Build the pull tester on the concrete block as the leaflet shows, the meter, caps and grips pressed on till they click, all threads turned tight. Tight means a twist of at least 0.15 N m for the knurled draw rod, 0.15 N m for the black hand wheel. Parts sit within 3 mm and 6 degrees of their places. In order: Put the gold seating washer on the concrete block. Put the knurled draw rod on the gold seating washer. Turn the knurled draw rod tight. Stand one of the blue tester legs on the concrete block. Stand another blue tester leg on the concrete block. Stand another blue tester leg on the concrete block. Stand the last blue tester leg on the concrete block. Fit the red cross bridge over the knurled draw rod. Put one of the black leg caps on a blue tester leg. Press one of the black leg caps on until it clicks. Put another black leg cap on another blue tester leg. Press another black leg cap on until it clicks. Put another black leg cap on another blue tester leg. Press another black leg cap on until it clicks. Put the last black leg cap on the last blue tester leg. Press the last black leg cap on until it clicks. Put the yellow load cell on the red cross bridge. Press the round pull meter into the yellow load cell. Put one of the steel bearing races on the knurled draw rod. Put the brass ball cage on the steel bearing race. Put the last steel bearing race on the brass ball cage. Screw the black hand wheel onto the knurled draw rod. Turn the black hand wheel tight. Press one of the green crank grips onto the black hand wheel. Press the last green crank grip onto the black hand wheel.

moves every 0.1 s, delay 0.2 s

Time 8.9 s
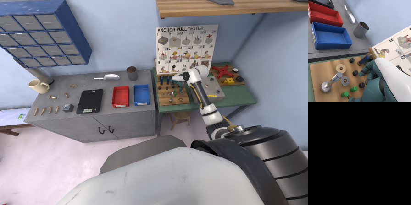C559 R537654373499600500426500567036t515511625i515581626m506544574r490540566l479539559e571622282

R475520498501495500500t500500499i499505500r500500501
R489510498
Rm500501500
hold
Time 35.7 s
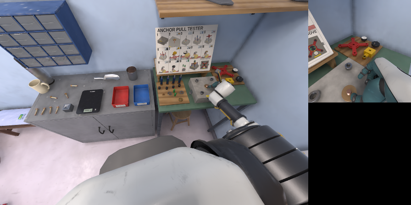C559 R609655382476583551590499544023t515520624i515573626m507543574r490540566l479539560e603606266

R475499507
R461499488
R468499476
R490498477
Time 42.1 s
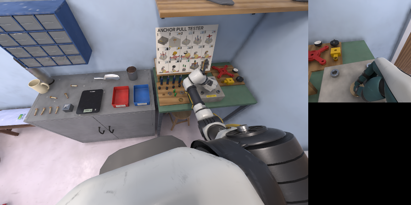C559 R602656382526583550589500455000t515539624i517550625m507544568r490541560l479541554e565621289

Rt500505499l500500501
Rm500500501
Rr500500501
Rt501504498i500501500l500499501
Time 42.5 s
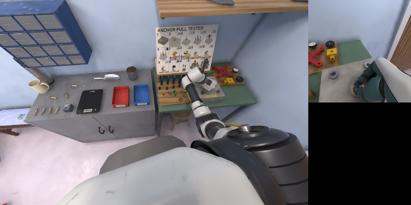C559 R602656382528583549587500450000t515538624i518549625m507544568r490541560l479541555e563620291

Ri500502500m500500502r500500502
R500498498l501499501
Rt500505499i500500499m500500501
Rt500505499m500500499r500500499l501500500
R499498499l500501499
Ri500501500m500500498
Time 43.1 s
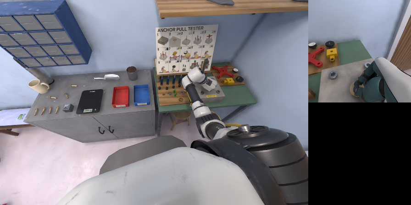C559 R602656382528583549587500450000t515538624i518549625m507543570r490541563l479539556e563620291

Rm500500499
hold
Rt500504498
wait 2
Ri500502500
Rt500496500i499510502m500500502r500500501l500499501
Rt500485500i498522502m500500504r500499503l500500502
Rt500480500i497530502m500500505r500498503l500500503
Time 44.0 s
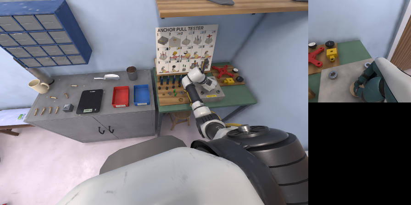C559 R602656382528583549587500450000t514538624i518549625m507543569r490541561l479540555e563620291

Ri498520499r500499503l500500502
Rt500492500
Ri500500499l500499501
Rt501500500
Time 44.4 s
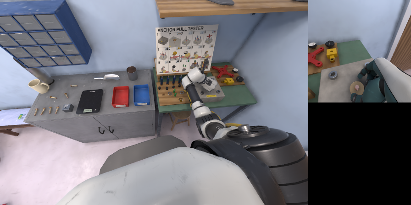C559 R602656382528583549587500450026t514519624i515576627m507543574r491539565l478540558e563620291

Rt501501501
hold
Rt500501500
Rt500501500i500499500
R500498499500496500500t500501500
R501498499500484500500t500501500i499498499
R503498498500472500500
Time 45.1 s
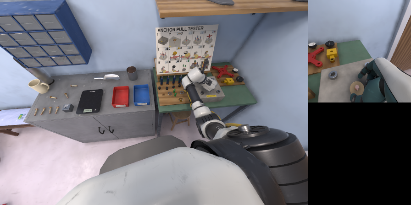C559 R602656382528583549587500450025t515519624i516575626m507543574r491540565l478539559e563620291

R504499497500465500500
R504498497500464500500
R503498499500463500500
R502497500500464500500
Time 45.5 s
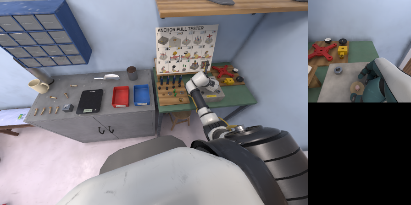C559 R603656382512583555598500478023t515520624i515573625m507543574r491540565l478539559e574622281

R502498500500464500500
R498498501500468500500
R485498503501480500500
R477497503501492500500
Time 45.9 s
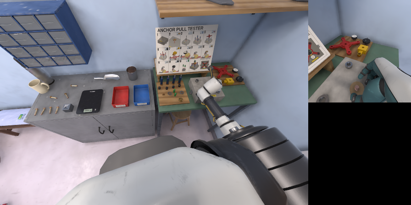C559 R602656382485583554596500527023t515520624i515573625m507543574r491540565l478539559e592615269

R485498496
R500498488
R510499480
R515499482
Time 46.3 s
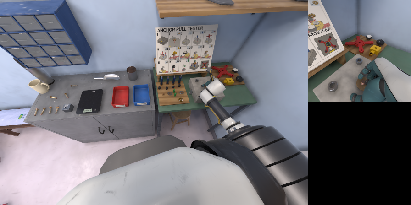C559 R596655382476583551590499544023t515520624i515573625m507543574r491540565l478539559e595614266

R529499500
R536498518
R522498525
R500499522
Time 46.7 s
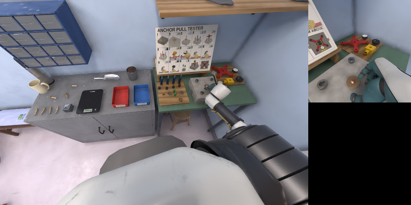C559 R603656377476583551590499544023t515520624i515573625m507543574r491540565l478539559e604607263

R488499520
R487498515
R485499496
R485500479
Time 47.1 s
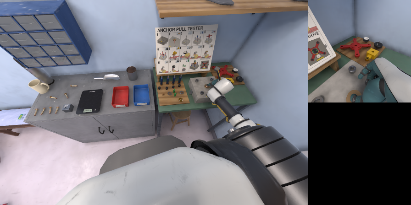C559 R607655386476583551590500544024t514519624i515573625m507543574r491540565l478539559e599609269

R490499479
hold
hold
hold
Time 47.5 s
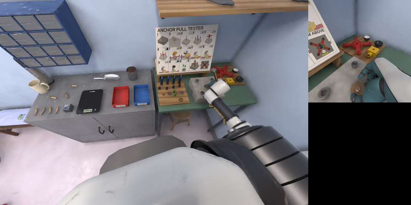C559 R602656382476583551590499544023t515520624i515573625m507543574r491540565l478539559e599610266

hold
hold
hold
R499499500
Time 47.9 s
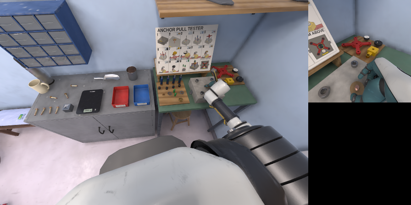C559 R602656382476583551590499544023t515520624i515573625m507543574r491540565l478539559e599610266

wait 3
Rt500504500i500496500
hold
Rt500504500i500496500
Rt500504500i500496500
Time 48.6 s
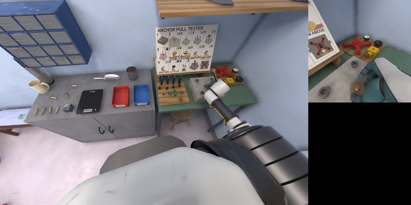C559 R602656382476583551590499544022t515520624i515572625m507543574r491540565l478539559e599610266

Rt500504500i500496500
Rt500504500i500496500
Rt500504500i500496500
Rt500504500i500496500
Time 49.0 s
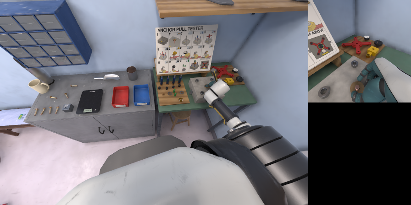C559 R602656382476583551590499544015t515526624i515567625m507543574r491540565l478539559e599610266

Rt500504500i500496500
Rt500504500i501495500
Rt500504500i501495500
Rt500504500i501495500
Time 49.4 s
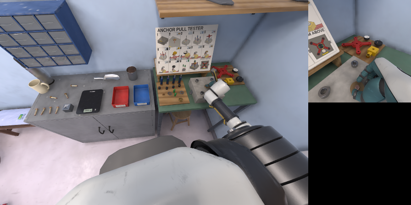C559 R602656382476583551590499544008t515530624i515563625m507543574r491540565l478539559e599610266

Rt500504500i500495500
Rt500504500i500495500
Rt500504500i500495500
Rt500504500i501495500
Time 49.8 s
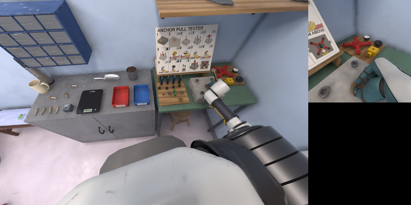C559 R602656382476583551590499544000t515535624i516557626m507543574r491540565l478539559e599610266

R499498500500502500500t500504500
R498498499500508500500t500505500
R497498499500514500500t500507498i501492498
R496499499500517500500m500500497r500500497l501501497
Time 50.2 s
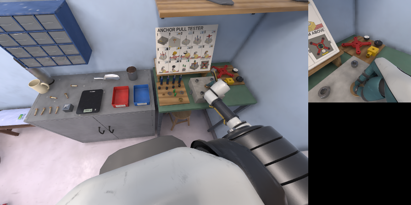C559 R602656382476583551590499543000t515539625i517552626m507543574r491540565l478539559e599610266

R497499500500518500500t500505498i500495498
R497499500500518500500m500500497r500500497
R498499500500518500500m500500497r500501498l500500498
R497499499500518500500i501495499
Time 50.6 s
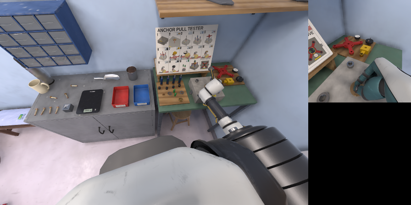C559 R602656382487583555597500523000t515540625i517551625m507544572r491540563l479540557e591616269

R497499499500519500500r499501499l500500499
R497498500500518500500t501504499m500500499r499501499
R497498500500518500500
R497498500500518499500
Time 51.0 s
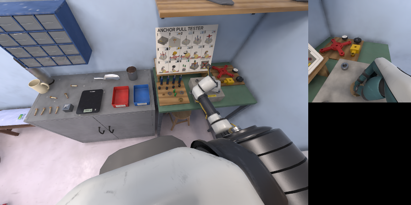C559 R602656382500583556600500499000t515540624i517552626m507544569r490541561l479540555e581621274

R497499500500518499500t500504498
R497499500500518500500i501496498
R497499500500518500500
R498498500500518500500
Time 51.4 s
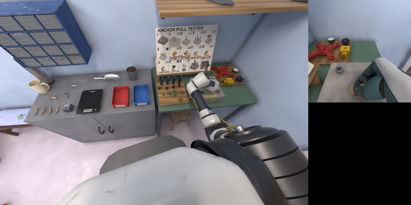C559 R602656382514582555597500475000t515540625i517551626m507544568r490541561l479540555e572622282

R498498500500516500500t500503499i500495499
R498498500500510500500i500496499
hold
Ri501495498
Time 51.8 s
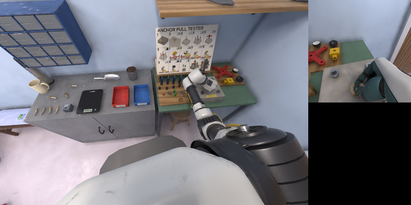C559 R602656382527583550588500453000t515540624i517551625m507544568r490541561l479540555e564621290

Ri500499500
Rm500500501l500500501
Rt500504499r500500501
Rt501505498i501499499
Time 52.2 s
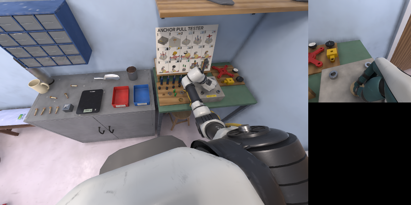C559 R602656382528583549587500450000t514538624i517549625m507544568r490541561l479540555e563620292

R500498498i501496498r501500500l501500500
Ri501498499m500500499r500500499
hold
R499498499t500505499l500500499
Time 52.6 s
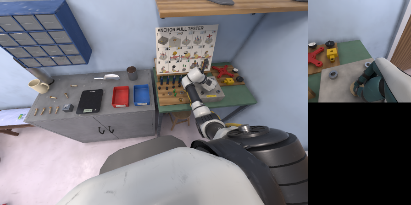C559 R602656382528583549587500450000t515538624i518549625m507544569r490541561l479540556e563620291

hold
Ri500501500
Rt500501499i499505501m500500501r500500501l500500501
Rt500491500i498515503m500500503r500500502l500500502
Rt500482500i497528503m500500505l501499504
Rt500481500i498525500m500500505r500500502l501499504
Rt500488500i499516499r500500502
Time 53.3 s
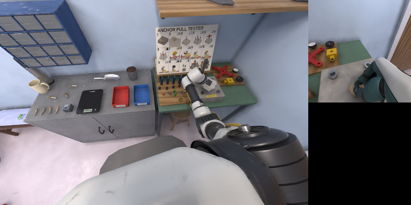C559 R602656382528583549587500450000t514536624i517551626m507543569r490541562l478540556e563620291

Ri500505497r500500502
Rt501500500r500500502
hold
Rr500499501
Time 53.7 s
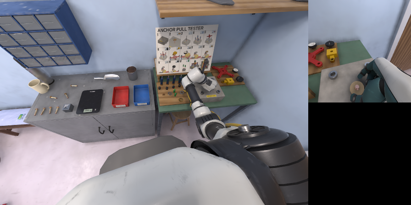C559 R602656382528583549587500450025t514519624i515574626m507543574r490541564l479539559e563620291

Ri500499500
hold
Rt500501500
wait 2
R501498499500491500500
R502498498500477500500
R504498497500467500500
R504498497500464500500
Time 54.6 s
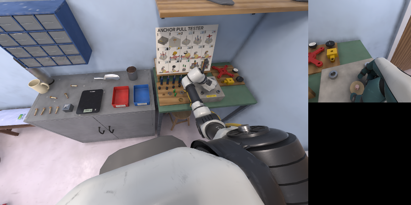C559 R602656382527583550588500453024t515520624i515574626m507543574r490540566l479539560e564621290

R503498499500463500500
R502498500500463500500
R502498500500463500500
R502498500500464500500
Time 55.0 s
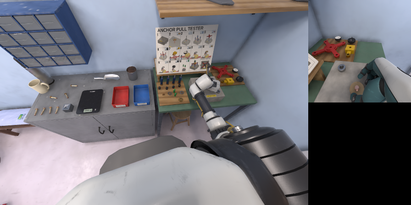C559 R602656382502583556600500497023t515520624i515574626m507543574r490540566l479539560e580621276

R492497502500474500500
R479497504500487500500
R479497500
R493499492
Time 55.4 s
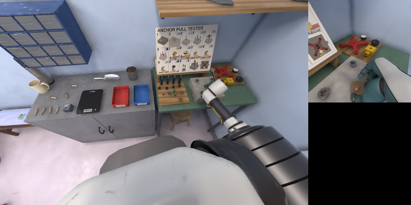C559 R601656382478583551591500541023t515520624i515574626m507543574r490540566l479539560e597612267

R507499483
R512499478
R522498490
R536499510
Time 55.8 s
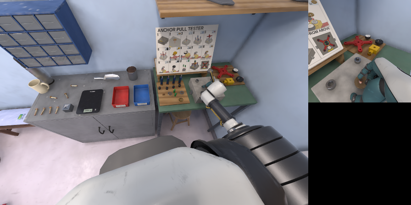C559 R598656380476583550590499543023t515520624i515574626m507543574r490540566l479539560e599612264

R531498524
R510498524
R492498521
R487498520
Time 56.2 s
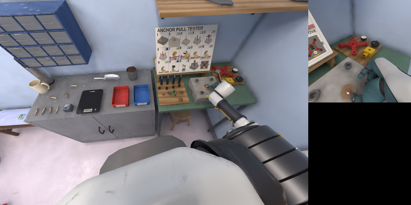C559 R609656381476583550590500544023t515520624i515574626m507543574r490540566l479539560e604605266

R486499507
R484500486
R487500477
R493498485
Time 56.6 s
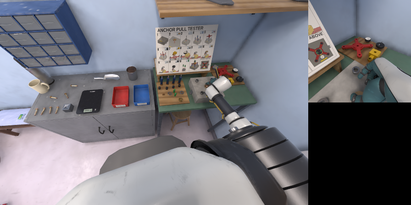C559 R606655388476583550590500544024t515520624i515574626m507543574r490540566l479539560e597611271

hold
hold
hold
hold
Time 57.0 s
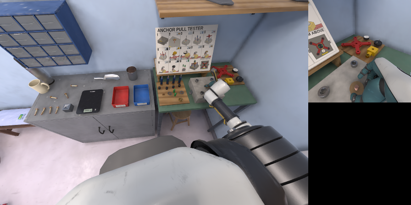C559 R602655382476583550590500543024t515520624i515574626m507543574r490540566l479539560e599610267

hold
R499499500
hold
hold
R499498500
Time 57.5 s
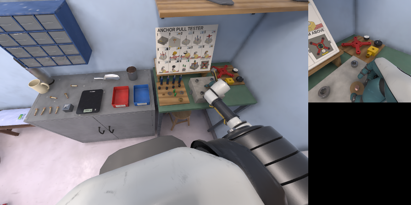C559 R602656382476583550590500543024t515520624i515574626m507543574r490540566l479539560e599610266

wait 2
Rt500504500i499494499
hold
Rt500504500i500494500
Rt500504500i500496500
Rt500504500i500496500
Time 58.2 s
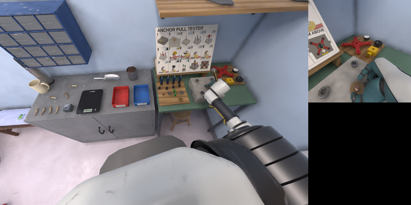C559 R602656382476583550590500543019t515523624i515569625m507543574r490540566l479539560e599610266

Rt500504500i500495500
Rt500504500i500495500
Rt500504500i501495500
Rt500504500i501495500
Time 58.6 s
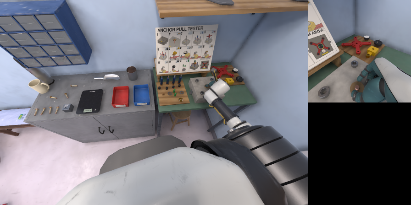C559 R602656382476583550590500543012t515527624i515565625m507543574r490540566l479539560e599610266

Rt500504500i501495500
Rt500504500i500495500
Rt500504500i500495500
Rt500504500i501495500
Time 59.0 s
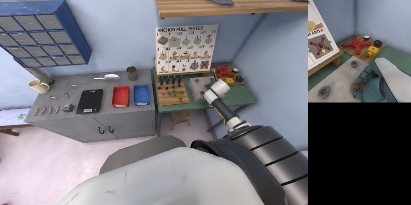C559 R602656382476583550590500543004t515532624i516559626m507543574r490540566l479539560e599610266

Rt500504500i501495500
Rt500504500
Rt500504500
R499498500500502500500t500505500
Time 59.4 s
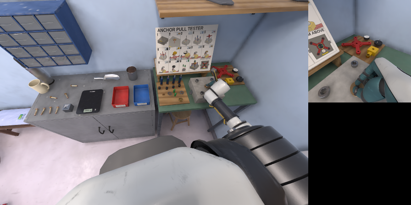C559 R602656382476583550590500543000t515536624i517553626m507543574r490540566l479539560e599610266

R498498500500508500500t500505500
R497498500501514500500t500508497i501491497m500500499l500500499
R496499499500517500500t500508497m500500497r500500497l501500497
R497499499500518500500t500504498i501494498
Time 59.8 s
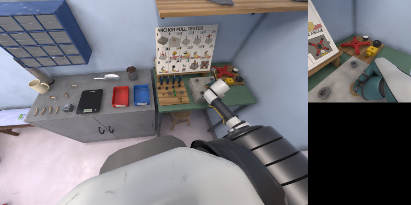C559 R602655382478583551592500540000t515540625i517552626m507543574r490540566l479539560e598611267

R497499500500518500500m500500497r500500497
R498499500500518500500t501504499i501497499m500500497r500501498l500501498
R497499500500518500500t500503499i500499500m500500499l500501499
R497499499500518500500i500501500m500500501r500501501l500500501
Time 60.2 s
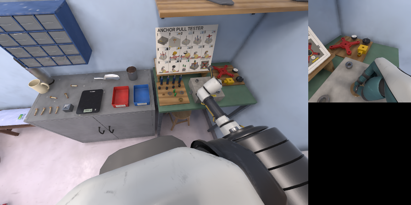C559 R602656382490583555598500517000t515539625i517550625m507543571r490540563l479539557e589617270

R497499499500518500500t500504499i500499500m500500502r500500502
R497498499500518499500t501506498i501496498m500500501r500500501l500500501
R497498500500518499500m500500499r500500499l500500499
R497499500500518500500m500500498r500501498l500501498
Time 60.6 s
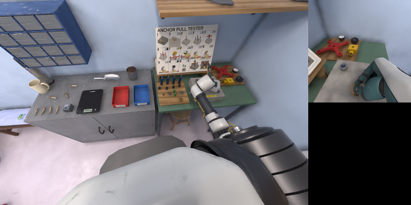C559 R602656382504583556600500493000t515540624i517552626m507543571r490541563l479539557e579621276

R498499500500518500500t500504499m500500498
R497498500500518500500r500500498
R497498501500518500500m500500499
R497498500500516500500i500496499
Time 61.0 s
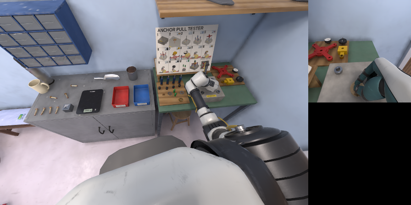C559 R602656382517583554595500469000t515541624i517552625m507544569r490541562l479540556e570622284

R498498500500510500500
hold
hold
hold
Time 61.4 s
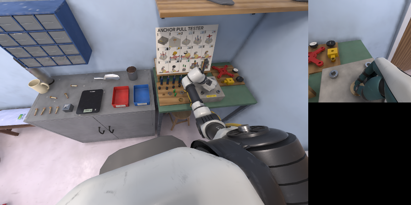C559 R602656382528583549587500450000t515541624i517552626m507544568r490541561l479540555e563620291

hold
hold
R500498498
hold
Rt500503499
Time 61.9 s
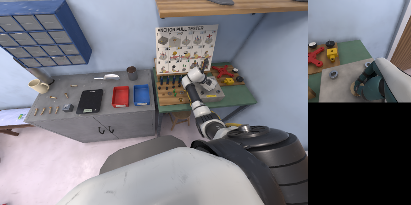C559 R602656382528583549587500450000t515541624i517552626m507544568r490541561l479540555e563620292

Ri501496499
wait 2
Rt500502499i500497499
Rt500495500i499505501m500500502r499500502l500499501
Rt500484500i498517501m500500504r500500504l500500502
Rt500479500i498523500m499500505r500500505l500500503
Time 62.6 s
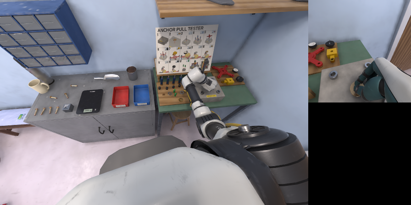C559 R602656382528583549587500450000t514540624i517552626m507544568r490541561l479540555e563620291

Rr500499503l500500502
Rt500492500m500500502r500500502
Rl500500501
hold
